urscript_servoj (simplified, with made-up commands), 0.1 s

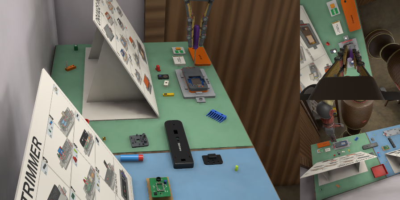R joints 55 16 32 95 0 37 63, 336 -443 918, -1 1 -100, -88 47 1, 14. Torso joints 243. Base. Camera 839 571 1418, -29 -80 -53, -94 33 2
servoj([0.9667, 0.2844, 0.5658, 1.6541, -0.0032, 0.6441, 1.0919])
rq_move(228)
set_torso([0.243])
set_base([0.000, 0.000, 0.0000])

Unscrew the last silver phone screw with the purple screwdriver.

servoj([0.9671, 0.2792, 0.5707, 1.6586, 0.0009, 0.6332, 1.6467])
rq_move(245)
set_base([0.000, 0.000, -0.0004])
